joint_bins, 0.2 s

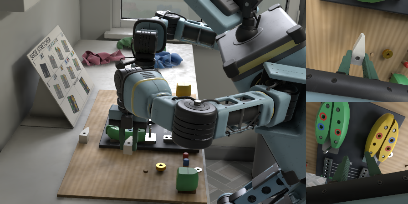R joints 132 16 -89 100 99 -92 54, 461 -10 125, 2 1 -100, 52 -86 0, 38. L joints 130 49 -94 111 -85 90 -33, 487 229 82, 0 0 -100, -100 8 0, 25. Torso joints 327. Base. Camera 379 1466 757, 3 -92 -39, -100 -5 3

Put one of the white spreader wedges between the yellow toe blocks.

124 157 131 147 127 124 56 87 135 106 131 130 137 131 205 3 127 128 128 128
